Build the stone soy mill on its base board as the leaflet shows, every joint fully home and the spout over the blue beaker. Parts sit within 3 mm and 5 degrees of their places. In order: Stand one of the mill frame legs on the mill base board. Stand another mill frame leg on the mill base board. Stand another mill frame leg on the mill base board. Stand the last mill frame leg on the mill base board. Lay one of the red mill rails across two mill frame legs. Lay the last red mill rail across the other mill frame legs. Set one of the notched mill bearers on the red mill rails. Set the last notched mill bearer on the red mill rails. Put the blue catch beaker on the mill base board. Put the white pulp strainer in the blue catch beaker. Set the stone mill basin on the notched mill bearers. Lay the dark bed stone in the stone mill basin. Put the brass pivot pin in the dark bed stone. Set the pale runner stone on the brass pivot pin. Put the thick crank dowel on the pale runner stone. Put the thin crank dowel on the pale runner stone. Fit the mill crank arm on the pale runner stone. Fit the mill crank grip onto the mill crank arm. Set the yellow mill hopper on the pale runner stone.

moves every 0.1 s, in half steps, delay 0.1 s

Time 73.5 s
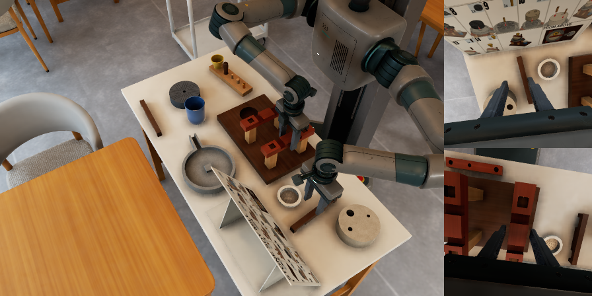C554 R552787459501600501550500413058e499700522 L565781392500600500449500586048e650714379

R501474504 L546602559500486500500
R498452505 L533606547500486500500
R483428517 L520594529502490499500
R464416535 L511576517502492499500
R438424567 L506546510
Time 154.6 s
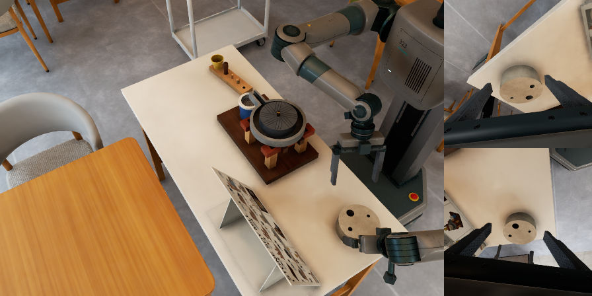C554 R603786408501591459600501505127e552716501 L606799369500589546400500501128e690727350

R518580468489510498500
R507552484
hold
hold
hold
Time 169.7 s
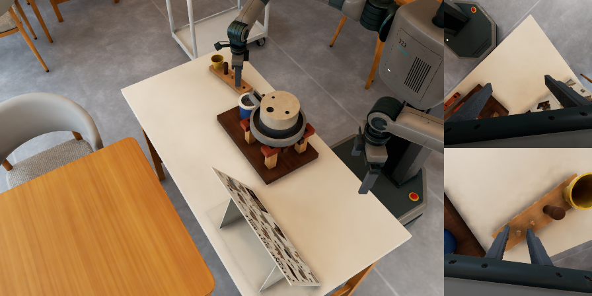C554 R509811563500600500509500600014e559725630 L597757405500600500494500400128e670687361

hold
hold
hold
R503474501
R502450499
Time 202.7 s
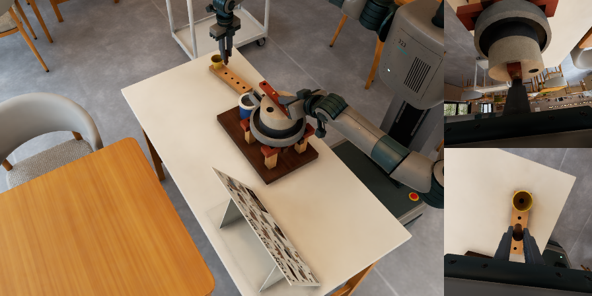C554 R497780575499600499578501562023e561717633 L543747475459558570413499450000e635719371

R538358419502506499500
R541366407502506499500
R547376394499506498500e464440439
R551384386499506498500
R554394379500508500500
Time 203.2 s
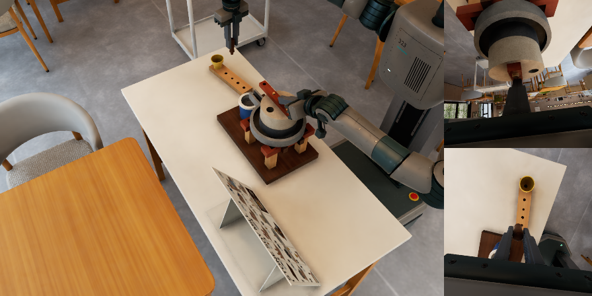C554 R505754557500600500581500559023e555707623 L543747475459558571413499450000e635719371

R556402373500508500500
R560412366500508500500
R562420360e464438400
R563430358499506498500e467436393
R564438353499506498500e472438387
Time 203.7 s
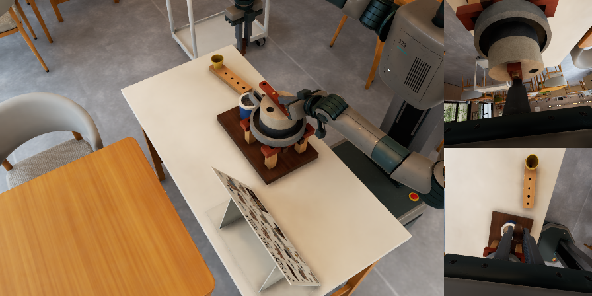C554 R516737531500600500584500555023e548694605 L543747474459557571413499450000e635719371

R566450353498508501500e475444383
R566464353498506501500e478452380
R561484363498506501500e480464388
R554502379e483478399
R539520412
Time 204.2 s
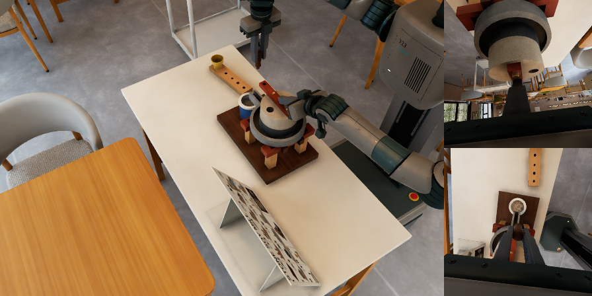C554 R529731501500600500586500551023e543685583 L543747474459557571413499450000e635719371

R527532442
R515528471
hold
hold
hold
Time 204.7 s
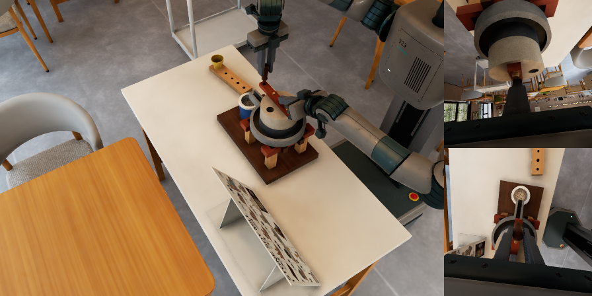C554 R531736495500600500586500551023e542686578 L543747474459557571413499450000e635719371

hold
hold
hold
R503500501500502500500
R501500502
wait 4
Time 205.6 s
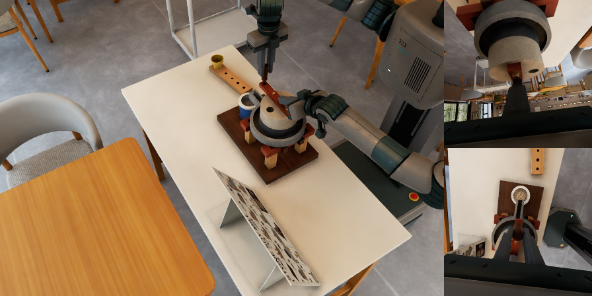C554 R531736496500600500587500550023e542686578 L543747474459557571413499450000e635719371

R504500500
R506504500
R506508500
R504512500
R503512501
R502512499
R502512499
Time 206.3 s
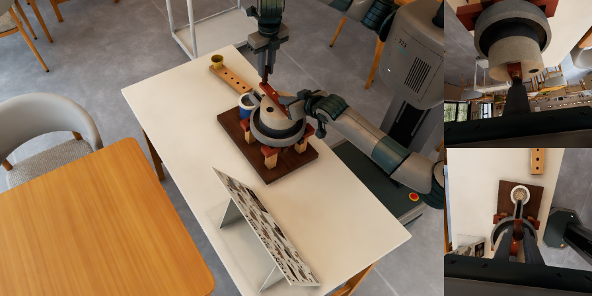C554 R531738496500600500587500550023e542687579 L543747474459557571413499450000e635719371

R502512499
R502512499
R502512499
R502512499
R502512499
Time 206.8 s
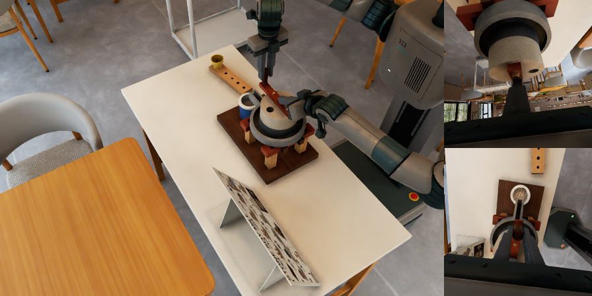C554 R531741496500600500587500550023e541688579 L543747474459557571413499450000e635719371

R502510499
hold
hold
hold
R503498501500500500510 L503502501
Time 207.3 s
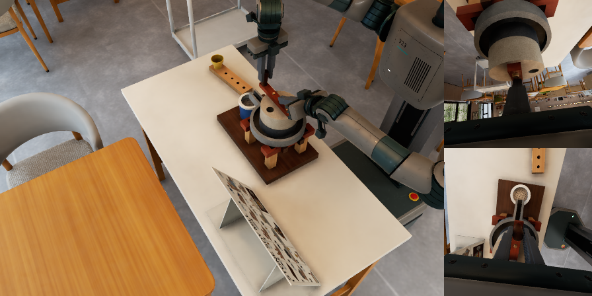C554 R531742495500600500587500550023e541689579 L543747474459557571413499450000e635719371

R502498499500500500519 L503498501500500500500
hold
R502494499 L502494499
R503476501 L504476499
R503452501 L507454495498500501500
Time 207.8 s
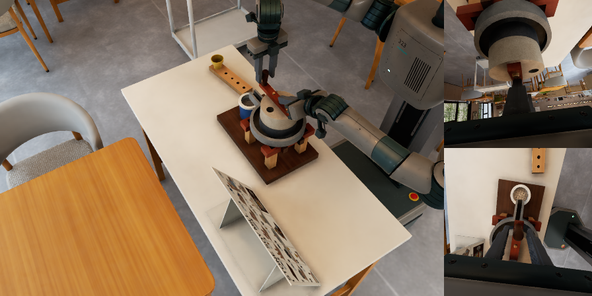C554 R531742495500600500587500550042e541689579 L543746474459557571413500450000e635719371

R501424508e512464493 L525438469490500495500
R495408521500500500503e517458500 L548436436481500490500
R477418558500498500500e522464534 L577448400469500482500
R458442597500496500506e527476569 L598462375458500475500
R441474632500496500500e524502596 L611478359450500470500
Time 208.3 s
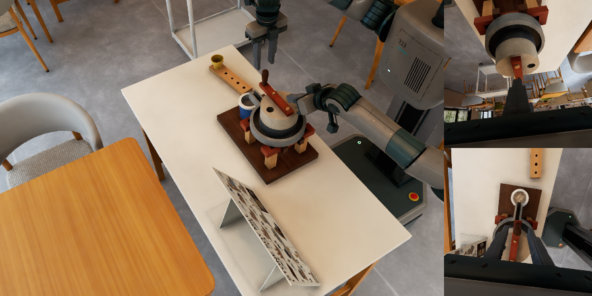C554 R528727502500600500586500551051e545682583 L553736461463569562414499450000e643706368

R433498648500494500509e523520605 L619488352444500466500
R430518653 L624496348441500465500
R431532651503494501511 L627502344439500463500
R433542648503494501500 L628506344439502463500e560436494
R434550645503492501510 L627508346441502465500e556444496
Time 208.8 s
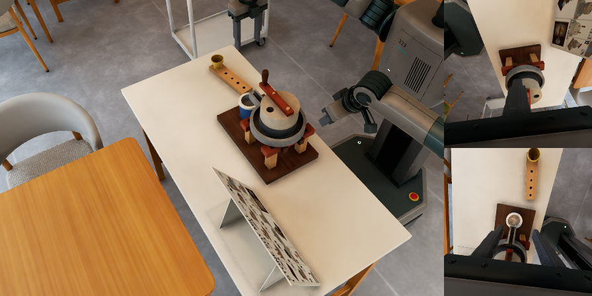C554 R514730531500600499584500554071e549689605 L576735432481594530413499450000e657692364

R436558645 L617506359449502468500
R437564642501494502505 L606506374458500473500
R439572637501494502500 L585506399467500481500
R439580632503492501500e526552561 L566508421475500486500
R442588627503492501500e525550555 L542504452486500491500
